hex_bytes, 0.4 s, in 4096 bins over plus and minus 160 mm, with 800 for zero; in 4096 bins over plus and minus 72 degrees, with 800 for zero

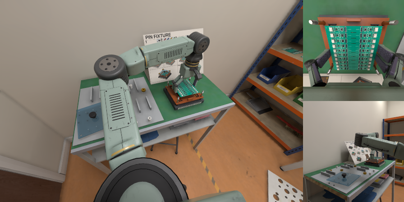R 190 432 488, 0 100 0, -95 0 -31, 115. Base. Camera 503, 0 74 67, 100 0 0

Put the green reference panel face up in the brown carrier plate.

8037FC849800800800145800800800
